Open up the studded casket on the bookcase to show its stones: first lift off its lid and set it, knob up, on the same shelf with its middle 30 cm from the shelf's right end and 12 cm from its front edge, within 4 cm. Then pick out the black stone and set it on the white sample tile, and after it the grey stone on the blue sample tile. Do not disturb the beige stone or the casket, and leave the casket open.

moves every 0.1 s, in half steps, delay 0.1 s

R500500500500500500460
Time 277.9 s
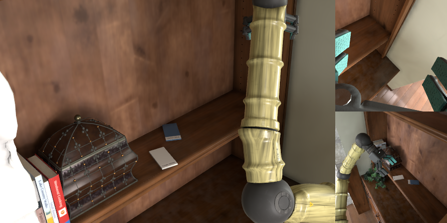C529 R572593531522562575597496475112e548654418

R493508504500494500460e494510505
R480522511500486500460e493516502
R469538520498476499500e497518491
R459548525498468499500e497520489
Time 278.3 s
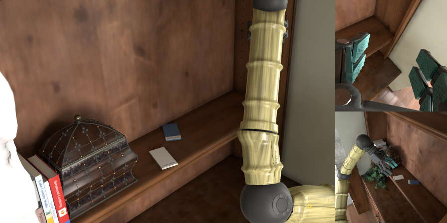C529 R569596533517562576598496482070e547656419

R454552528498464499500e494524494
R450554527498462499500e490528499
R446552525498462499500e492524500
R443550522498462499500e494520500
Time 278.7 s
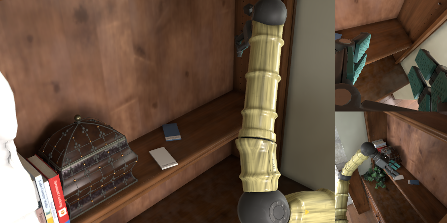C529 R559607539497564577600495508070e546661418

R440546517498460499500e494518500
R440544513498460499500e494518500
R438542510498462499500e496514501
R435538507498462499500e498508501
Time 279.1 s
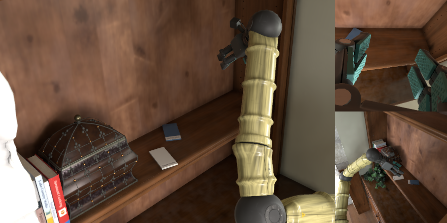C529 R546618543476565572593494536070e544665418

R432534504498460501500
R431532500498460501500e500498500
R429528493498462499500e499500504
R425526492498462499500e501494502
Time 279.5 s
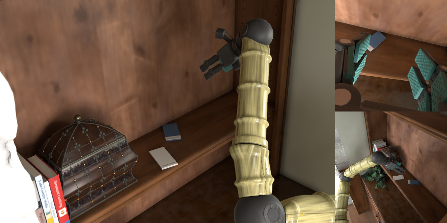C529 R531625544457566562579494561070e544666418

R420522488498460499500e504488501
R419518484498460501500e503486503
R418514479498460501500e503484505
R415512476498460499500e502484507
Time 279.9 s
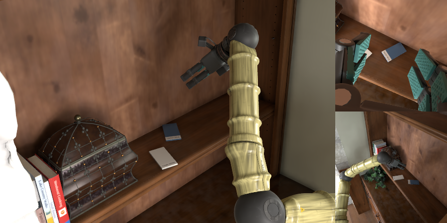C529 R514630541442567546559495581070e544664419

R410508473498462499500e503482509
R407504468498462499500e503482511
R405498463498460499500e502480515
R403496460498460501500e501480517
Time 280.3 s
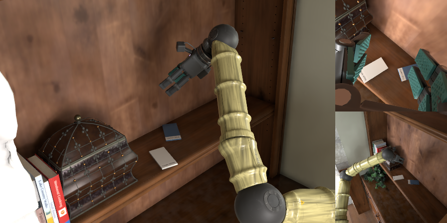C529 R494632535433569527534496594070e545661421

R400492457498462501500
R398490452498462501500
R399486448498464501500
R401484447498464499500
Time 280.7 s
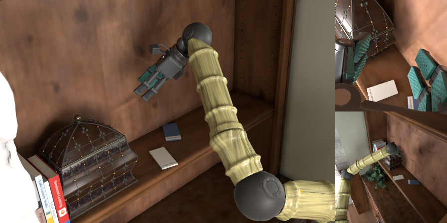C529 R473631526428569506506498600070e545656425

R403480447498464499500e500476542
R403480447498466501500e499478546
R404482450498468501500e501476551
R413482450498470501500e503474553
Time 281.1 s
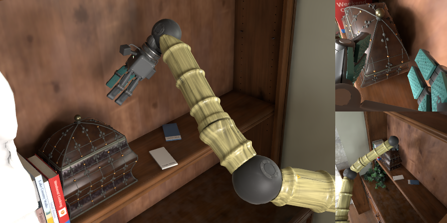C529 R451627515430570487481499598070e545651433

R427484457498474501500
R443484466499480504500
R465490479499486504500
hold
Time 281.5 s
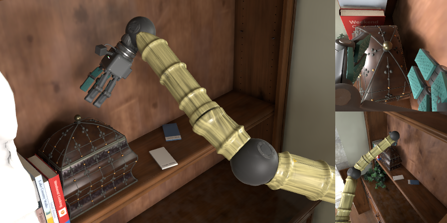C529 R437624506433570475465500593070e546646445

R499498498
hold
hold
hold
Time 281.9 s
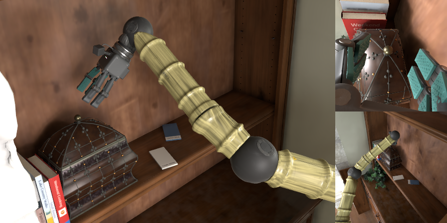C529 R436624506433569473463500593070e546646446

R483516493500500500480
R467532486
R460540481
R463538483
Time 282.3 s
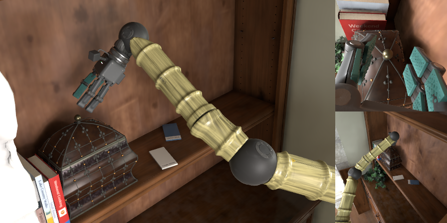C529 R432629504433569473463500593050e545647446

R471530485
R479524487
R482518490
R486512492
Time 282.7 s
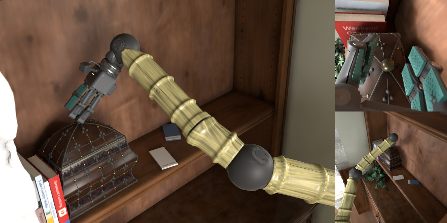C529 R426635501433569473463500593050e543651446

R493506496
hold
hold
hold
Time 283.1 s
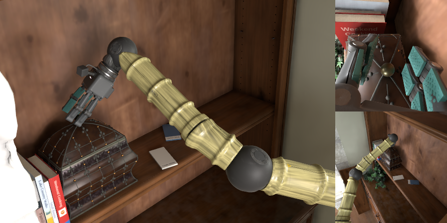C529 R424637501433569473463500593050e543652446

hold
hold
R502498499500500500460
R502498499500500500460
R500498500500500500460
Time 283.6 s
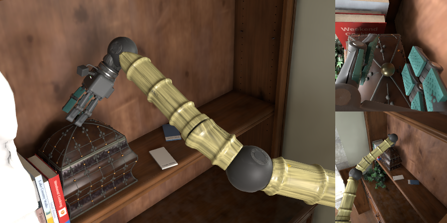C529 R424637500433569473463500593045e543652446

R500500500500500500464
hold
hold
R501490498
R501472498
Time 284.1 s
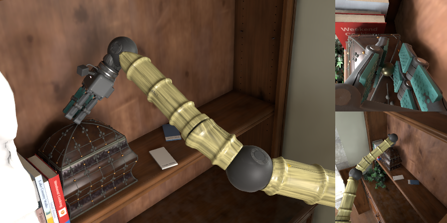C529 R424636501433569473463500593020e543652446

R502454501
R504450499
R505460497
R502478499
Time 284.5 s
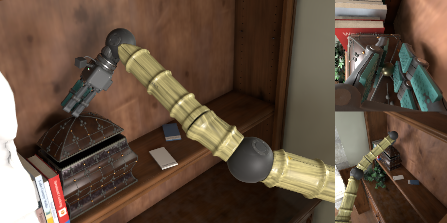C529 R424629501433570473463500593020e545648450

hold
hold
R502498499
R516496509
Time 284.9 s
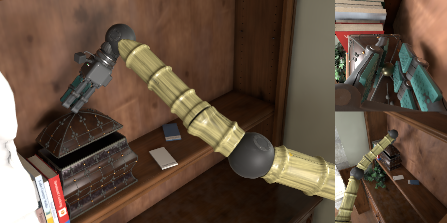C529 R424627501433569473463500593020e545646451

R534494525500502500500
R554494544e499506489
R572494560501502498500
R581496569501504498500
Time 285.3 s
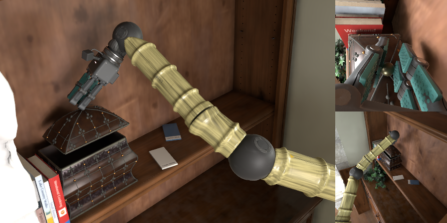C529 R430627506433569474464500593020e545647449

R587494572
R587494571500504500500
R585496570
R585502572501504498500e507486512
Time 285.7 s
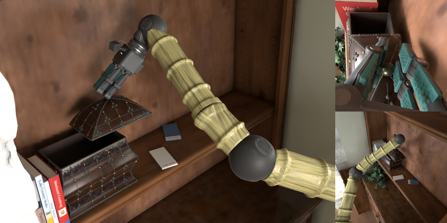C529 R448626521432569476467500594020e545646448

R584508574e519462508
R585512572501502498500e532436504
R587512571501504498500e540426506
R588516569e543426511
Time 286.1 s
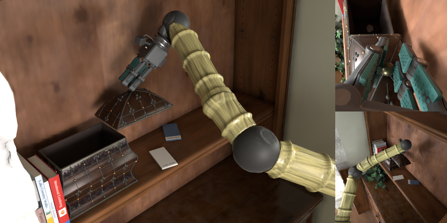C529 R465629537431569477468500595020e549639450

R585522570501502498500e549424519
R583528571501502498500e545434524
R581532569501504498500e541442529
R580536566e530460532
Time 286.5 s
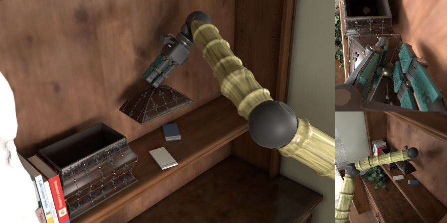C529 R483634552431569479470500595020e558624453

R581538564
R579540564501502498500
R578540568e526470546
R578542566500502500500e531466549
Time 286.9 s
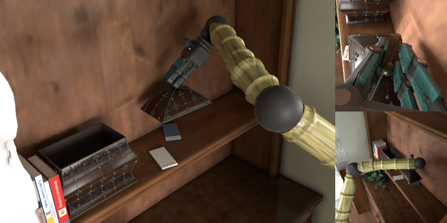C529 R500643567431569480472500596020e562618461

R581538564500502500500
R579540564500504500500
R575542563
R571548561501502498500
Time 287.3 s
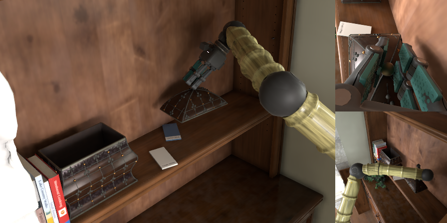C529 R517652581430569481474500597020e567614472

R570554559
R559560547500502500500
R541564531
R523560515
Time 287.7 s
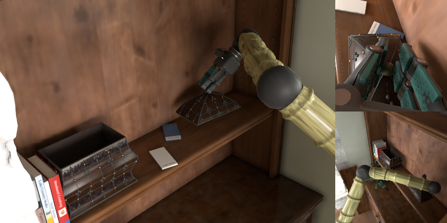C529 R531664594430569482475500597020e568615484

R511552505
R506538500
R504526499
R503514497
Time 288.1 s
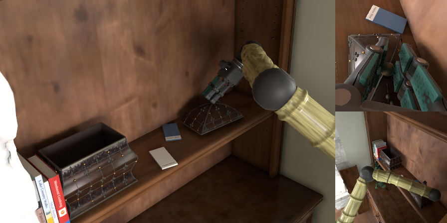C529 R534677597430569482475500597020e566619488

R501504496
hold
hold
R499506498498500499540
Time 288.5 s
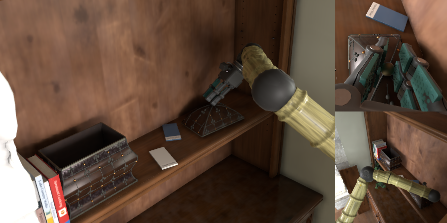C529 R534678597430569483475500597020e566619488

hold
hold
hold
hold
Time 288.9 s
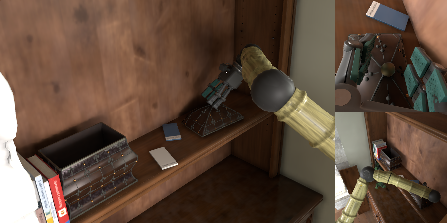C529 R534679597430569482475500597060e566620488

hold
R501484498
R502460499
R491440487502498499500
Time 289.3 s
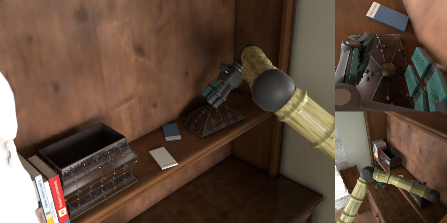C529 R534678597430569482475501597060e566619488

R468434467506496495500e497492463
R444440450507492492500e486500450
R427454438507490492500e481506444
R421464436507490492500
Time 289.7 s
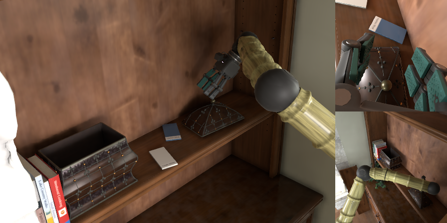C529 R528665591433572482472498596060e566617481

R421466436507488490500
R423466437507488490500
R422466434507488492500
R422466432507490492500
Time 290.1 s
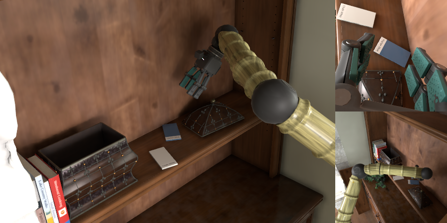C529 R511658578440578481464496593060e562619470

R422468434507490492500
R422470434507490492500
R420472434507488492500
R420476432506490494500
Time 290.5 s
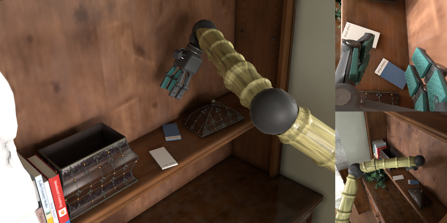C529 R494651564448583480457494590060e560622461

R421480430506490494500
R424484429506490494500
R424490429506492494500e483524480
R422494428504492493500
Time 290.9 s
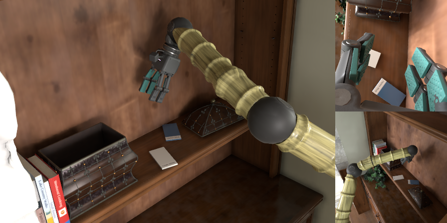C529 R477647549455587481449492586060e557625456

R420496427504492495500
R422500428506492495500
R424504427506492495500
R427508425504492495500
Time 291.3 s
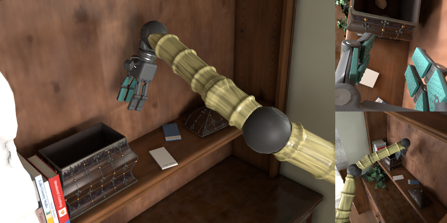C529 R460646533461590482444492582060e554630453

R427512425503494497500
R426516427503494497500
R426518427503494497500
R431520431503494497500
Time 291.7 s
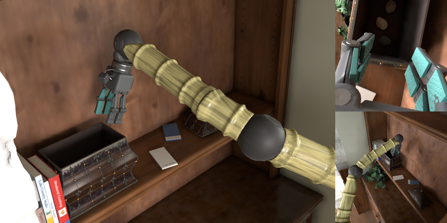C529 R444649517465592483439492579060e551635454

R440518438502496499500
R451514447501496498500
R462510459
R475506478
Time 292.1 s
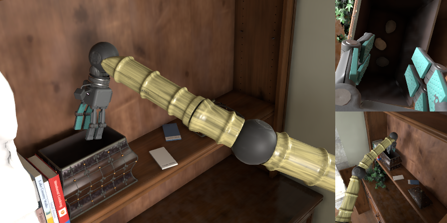C529 R430653503469594484436492576060e548641459

R490504491499500502500
hold
hold
hold
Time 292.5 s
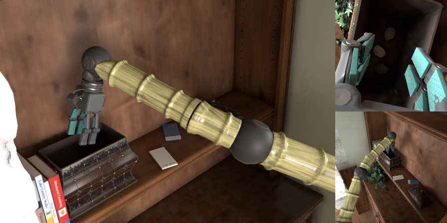C529 R427654500469594484436492576060e547643461

hold
R507524512510500495500
R514550523519502487500
R518570524522502484500
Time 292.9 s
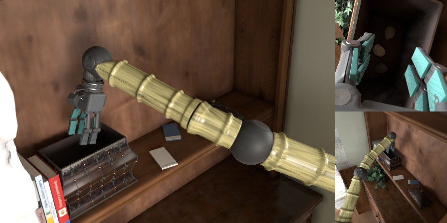C529 R428656501470594486436491576060e546643460

R519578527522502482500
R519582527520500481500
R517584526514500481500
R512584522507500483500
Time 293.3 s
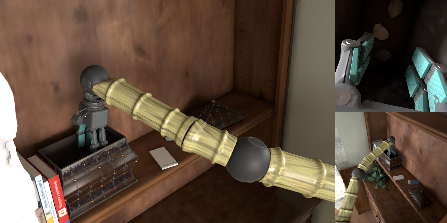C529 R431672507482598501435487575060e543651452

R509584517503500484500
R507576512500500485500
R506568508500500487500
R505556506499500491500
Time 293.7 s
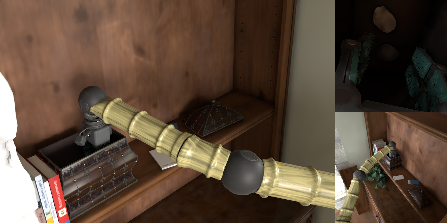C529 R433690511493600504434493575060e540660452

R504544501
R502530501
R501522498
R501512498
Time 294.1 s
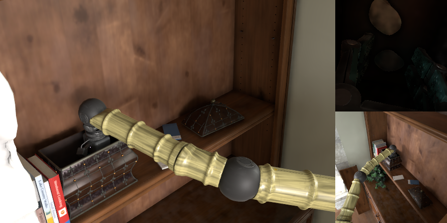C529 R434700512497600503433496574060e538665452

hold
R500504500
hold
R500504500500500500460
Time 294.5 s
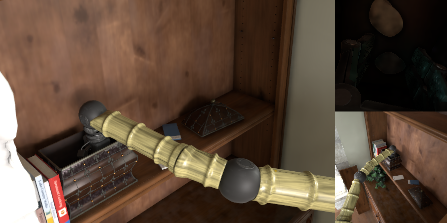C529 R434701512497600503433496575060e538666451

R500504500500500500460
R499504502502500501460
R497506503502500501460
R497502503501500502490
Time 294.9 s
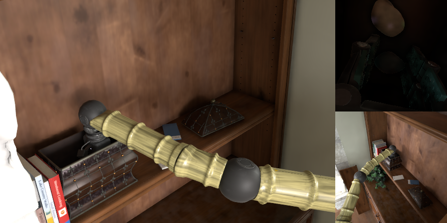C529 R434700511498600503433497575043e538666452

R498484501501500502490
R498458499501500502490
R497428495502500507500
R497414489502500513500
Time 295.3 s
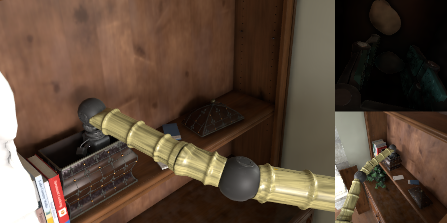C529 R434697512497600503433496574043e539664452

R496408484504500516500
R495410482504502516500
R495410484504502516500
R495412488504502516500
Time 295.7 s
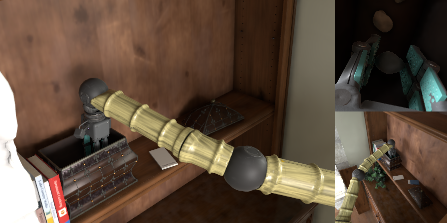C529 R433678509487599506435487575043e542655451

R495414488504500516500
R496418486504500516500
R495430488502500513500
R497444491501500511500
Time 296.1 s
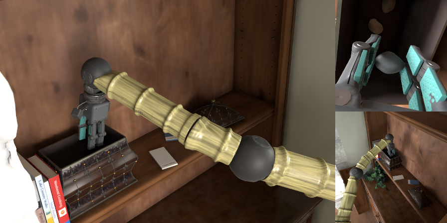C529 R431660506476597508437478575043e545646449

R497470495
R498490499501500502500
hold
hold
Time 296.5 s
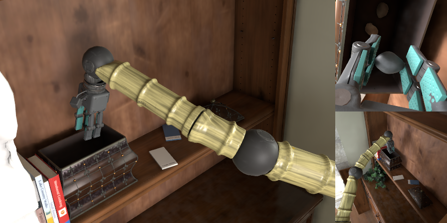C529 R431652505471595509438474574043e547643450

hold
hold
R502498499
hold
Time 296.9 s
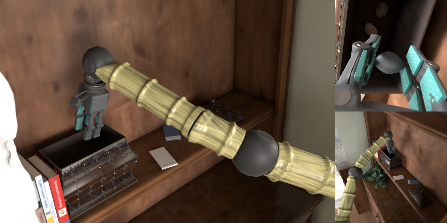C529 R431652505471595509438474574043e547643449

hold
R519496508501492498500e499502489
R536496519501482496500
R552494528502474494500
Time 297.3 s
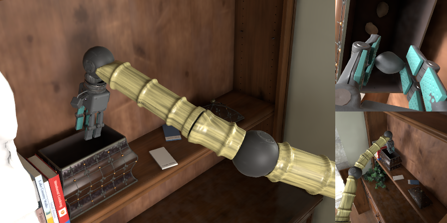C529 R432652506471595509437474573043e547643448

R562492536504470493500
R567490539504466493500
R568492537504464493500
R567494539505464491500
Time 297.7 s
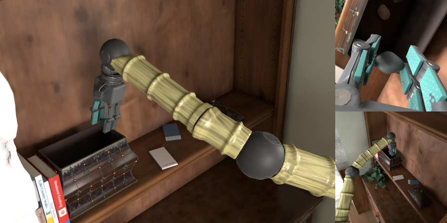C529 R445651513473596504421475556043e549640443

R569494540505464491500
R569492540505464491500
R569492540504464493500
R567494539504464493500
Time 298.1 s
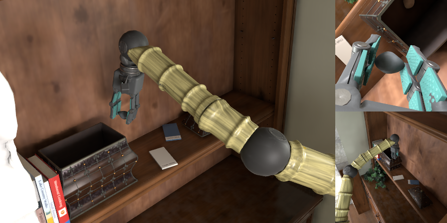C529 R459649522477597501408478532043e551636441

R566498539505464491500e522462509
R560504535505464491500e532446512
R557510532504464493500e536442511
R549520525504466493500e531454507
